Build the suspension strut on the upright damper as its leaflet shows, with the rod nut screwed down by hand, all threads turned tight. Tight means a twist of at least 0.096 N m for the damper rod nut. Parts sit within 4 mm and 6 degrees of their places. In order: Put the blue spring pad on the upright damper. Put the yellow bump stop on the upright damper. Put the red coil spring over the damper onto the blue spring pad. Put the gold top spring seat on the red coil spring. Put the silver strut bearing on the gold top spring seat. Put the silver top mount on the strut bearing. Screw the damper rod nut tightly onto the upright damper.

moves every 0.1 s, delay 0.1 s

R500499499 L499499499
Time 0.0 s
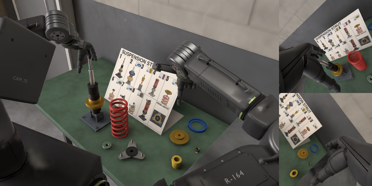C536 R539609401500600500542500591081t513490603i518589604m503589605r489590602l476588586e569578315 L455603437500600500459500409081t513510603i518411604m503410605r489410602l476412586e372575401

L492499498502502499500e490499495
L480498497504504497500e475498487
L463496496507507494500e455502475
L449493495508510491500e442512465
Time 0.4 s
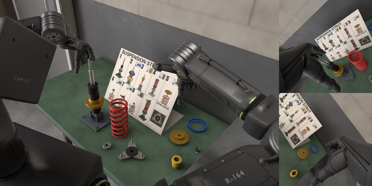C536 R539609401500600500542500591081t513490603i518589604m503589605r489590602l476588586e569578315 L450603437503600504455504411081t513510603i518411604m503410605r489410602l476412586e365574397

L440490495509512489500
L437488495510513489500
L436486495510514488500
R500500499 L436485495510514488500
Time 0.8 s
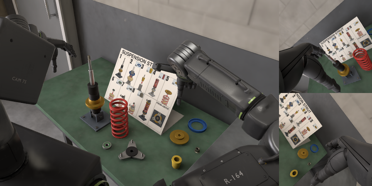C536 R539609401500600500542500591081t513490603i518589604m503589605r489590602l476588586e569578315 L430599436517598514444521420081t513510603i518411604m503410605r489410602l476412586e344584382

L436484495509514488500
L436483495509514488500
L436483496508514487500
L436484496508514487500
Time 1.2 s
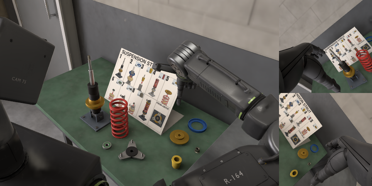C536 R539609400500600500542500591081t513490603i518589604m503589605r489590602l476588586e569578315 L409594435534592520436538433081t513510603i518411604m503410605r489410602l476412586e332595364

L436485496507514486500
L438487496507514487500
L447490497505513488500
L458494497504511491500e500512495
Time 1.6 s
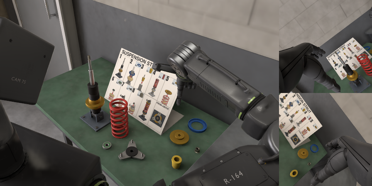C536 R538609401500600500542500591081t513490603i518589604m503589605r489590602l476588586e569578315 L389589434550584520434553447081t513510603i518411604m503410605r489410602l476412586e329602354

L473497498503507494500e501508500
Le501505501
hold
hold
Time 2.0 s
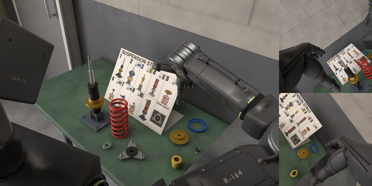C536 R538609401500600500542500591081t513490603i518589604m503589605r489590602l476588586e569578315 L382589434556581519433558453081t513510603i518411604m503410605r489410602l476412586e329604353

L500499498
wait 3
L501498498
L501498497
hold
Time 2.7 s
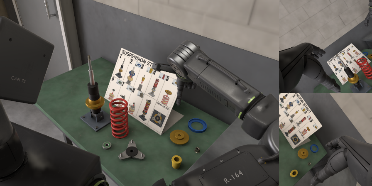C536 R538609401500600500542500591081t513490603i518589604m503589605r489590602l476588586e569578315 L382589434556581519433558452081t513510603i518411604m503410605r489410602l476412586e329604353

hold
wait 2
Ri499500500m500493500r500498500
Ri497500500m500475495r500479500l501492504
Ri496500500m501455478r501453487l503466504
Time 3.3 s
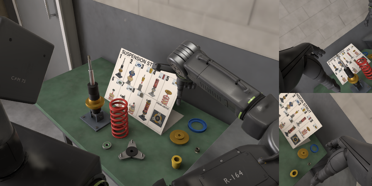C536 R538609401500600500542500591081t513490603i517589604m503581605r489585603l476587586e569578315 L382589433556581519433557452081t513510603i518411604m503410605r489410602l476412586e329604353

Ri496500500m502455461r502449465l506447487
Rm501472463r502465454l505455465
Rr501489467l503477462
Rr501498485l500496475
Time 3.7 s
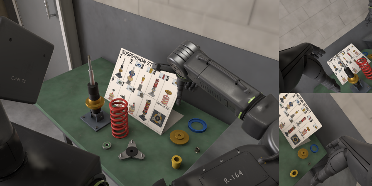C536 R538609401500600500542500591060t513489603i513588604m505537565r491534560l482532560e569578315 L382589433556581519433557452081t513510603i518411604m503410605r489410602l476412586e329604353

Rm500500497r500500496l500500493
Rt500497499i506509497r500499498l501500499
Rt499489495i506508497
Rt499488495i506508497
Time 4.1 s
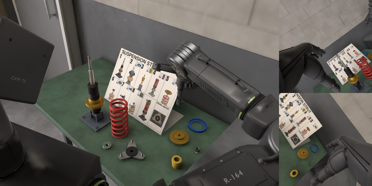C536 R538609401500600500542500591066t513487602i517594602m505537562r491534556l482532553e569578315 L382589433556581519433557452081t513510603i518411604m503410605r489410602l476412586e329604353

Ri502509495
Ri501509495
hold
hold
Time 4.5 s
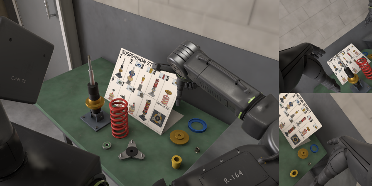C536 R538609401500600500542500591077t512480599i519602598m505537562r491533556l483532553e569578315 L382589433556581519433557452081t513510603i518411604m503410605r489410602l476412586e329604353

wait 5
R501499498
R501499497
hold
hold
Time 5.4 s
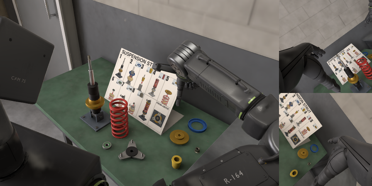C536 R539609400500600500542500591079t512479599i519604597m505537562r491533556l483532553e569578315 L382589433556581519433557452081t513510603i518411604m503410605r489410602l476412586e329604353

hold
B500501499
B503505496
B507513491
B512522484
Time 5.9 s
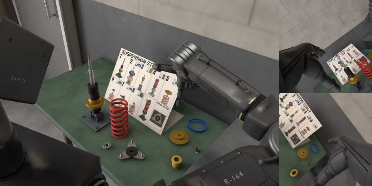C536 R539609400500600500542500591079t512478598i519604597m505537562r491533556l483532553e568578316 L383588434556581519433558453081t513510603i518411604m503410605r489410602l476412586e328604357

B517530478
B521538472
B525545467
B529550462
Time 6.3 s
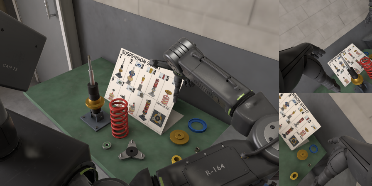C536 R537609406500600500548500588080t512478598i519604597m505537562r491533556l483532553e559578320 L383588451557581515430557458081t513510603i518411604m503410605r489410602l476412586e323604379

B532555458
B534559455
B536561454
B537562454
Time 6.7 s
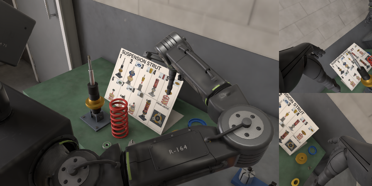C536 R534609416500600500559500581080t512478598i519604597m505537562r491533556l483532553e546578328 L388589479559581508425557466081t513510603i518411604m503410605r489410602l476412586e319604417

B536562454
B535560454
B533557456
L501498497500500500500 B531553460
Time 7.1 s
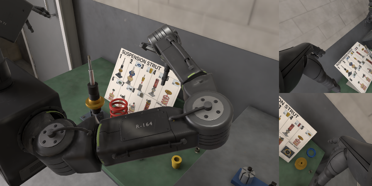C536 R533609428500600500569500572080t512478598i519604597m505537562r491533556l483532553e533578338 L396589510559581500422558477081t513510603i518411604m503410605r489410602l476412586e320604456

B528548464
B524542468
B519535474
B515528480
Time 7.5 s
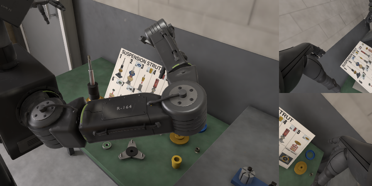C536 R534609436500600500576500565080t512478598i519604597m505537562r491533556l483532553e525578346 L406589532559581493420557485081t513510603i518411604m503410605r489410602l476412586e324604484

B511519486
B505510492
hold
hold
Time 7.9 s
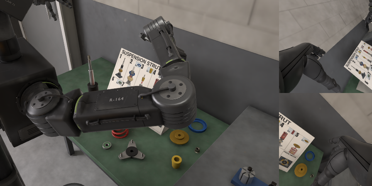C536 R534609439500600500578500562080t512478598i519604597m505537562r491533556l483532553e522578349 L409589540558581491419557487081t513510603i518411604m503410605r489410602l476412586e325604492

hold
hold
hold
hold
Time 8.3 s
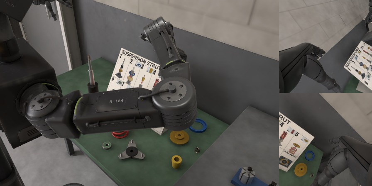C536 R534609439500600500578500562080t512478598i519604597m505537562r491533556l483532553e522578349 L409588539559581492419557488081t513510603i518411604m503410605r489410602l476412586e325604492

hold
hold
hold
hold
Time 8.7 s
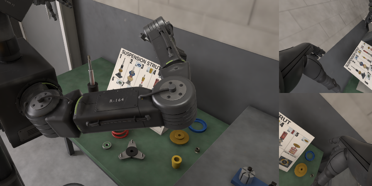C536 R534609439500600500578500562080t512478598i519604597m505537562r491533556l483532553e522578349 L409588539559581492419557487081t513510603i518411604m503410605r489410602l476412586e325604492

R501500499
R508500501503503502500e499497499
R517502503506507504500e499496499
R528509506509511506500e499496498
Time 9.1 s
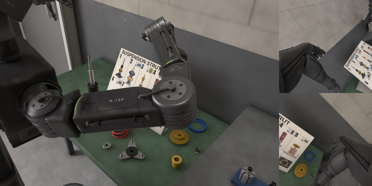C536 R536609440498600502580500560080t512478598i519604597m505537562r491533556l483532553e522577349 L409589539559581492419557487081t513510603i518411604m503410605r489410602l476412586e325604492

R535517508512513508500e500500499
R540527509514515508500
R541535509515516508500
R541543509516516507500
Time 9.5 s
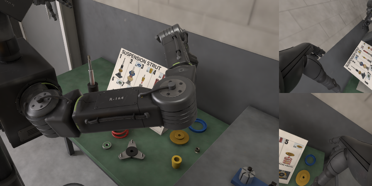C536 R548617444490598517589501546080t512478598i519604597m505537562r491533556l482532553e523579349 L409589539559581492419557487081t513510603i518411604m503410605r489410602l476412586e325604492

R540549508516516506500
R538554508515515505500
R536557508515514504500
R532560507514513503500
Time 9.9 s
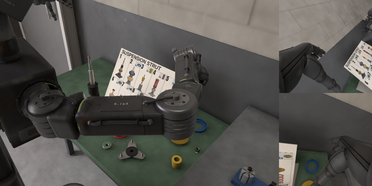C536 R561634448487593536595501530080t512478598i519604597m505537562r491533556l482532553e524590351 L409588539559581492419557487081t513510603i518411604m503410605r489410602l476412586e325604492

R530561506513513502500
R526563505512511502500
R523564505510510501500
R519566504509509501500e496537519
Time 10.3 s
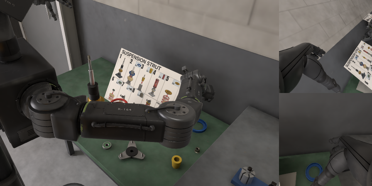C536 R571654450490586549598501518080t512478598i519604597m505537562r491533556l482532553e524602355 L409589539559581492419557487081t513510603i518411604m503410605r489410602l476412586e325604492

R516566504508508500500e494537522
R511565503506506500500
R508562501
R504552500502502500500
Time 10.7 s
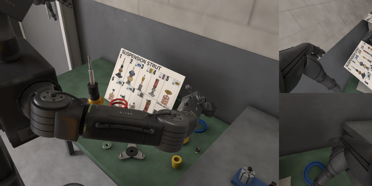C536 R576676452493583556599501511080t512478598i519604597m505537562r491533556l482532553e522614362 L409589539559581492419557487081t513510603i518411604m503410605r489410602l476412586e325604492

R502540499
R500524499501501499500
hold
hold
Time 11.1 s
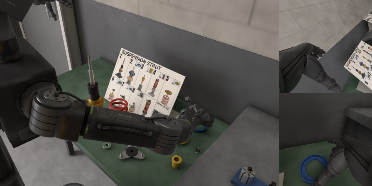C536 R576686452494582557600500510080t512478598i519604597m505537562r491533556l482532553e520620366 L409589539559581492419557487081t513510603i518411604m503410605r489410602l476412586e325604492

hold
hold
R499508503
R499516508
R498524510
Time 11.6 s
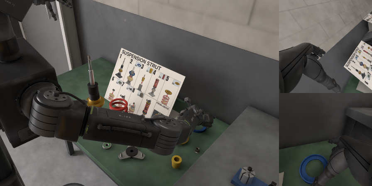C536 R576688453494582557600500510080t512478598i519604597m505537562r491533556l482532553e519622368 L409588539559581492419557487081t513510603i518411604m503410605r489410602l476412586e325604492

R498525510
R498524507
R499521504
R499518501
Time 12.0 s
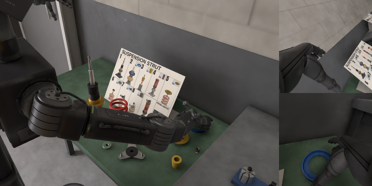C536 R576696456494582557600500510080t512478598i519604597m505537562r491533556l482532553e515627376 L409589539559581492419557487081t513510603i518411604m503410605r489410602l476412586e325604492

R500516499
R500510499
hold
hold
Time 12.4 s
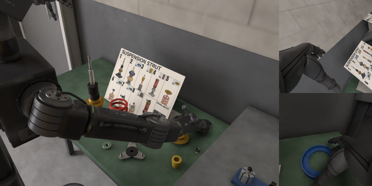C536 R576701457494582557600500510080t512478598i519604597m505537562r491533556l482532553e513629379 L409589539559581492419557487081t513510603i518411604m503410605r489410602l476412586e325604492

hold
hold
Rt501516506i493481508l500500497
hold
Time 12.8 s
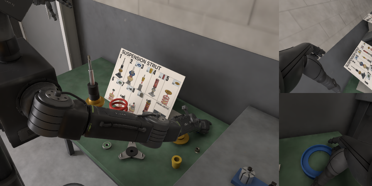C536 R576701457495582557600500510077t512479599i518601599m505537562r491533556l482532552e513629380 L409589539559581492419557487081t513510603i518411604m503410605r489410602l476412586e325604492

hold
Rt500506503i499498501
Rt500512504i500493502r500501499
Rt500514505i500492503m500500498r500500498l500501498
Rt499513504m500500497r500500497
hold
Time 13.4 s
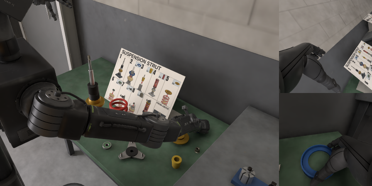C536 R576701457495582557600500510063t513488602i514589604m505537560r492534554l482533548e513629379 L409589539559581492419557487081t513510603i518411604m503410605r489410602l476412586e325604492

R499499499m500500497r500500498l500500498
R499496499i499491503r500501498
R499492499
R500487499i500489503e506490492
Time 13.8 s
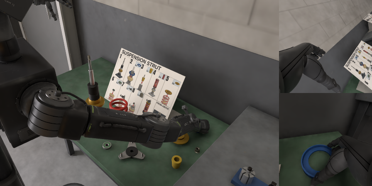C536 R576701457495582557600500510062t512489603i513590604m505537558r492534552l482533547e513629378 L409589539559581492419557487081t513510603i518411604m503410605r489410602l476412586e325604492

R500483498t500512503i500488503m500500499r500501498l501501499
R499481498t500514503i500488503m501500498
R499484498t500517504l501501498
R499489499t500519504i500488503m500500498r500501498
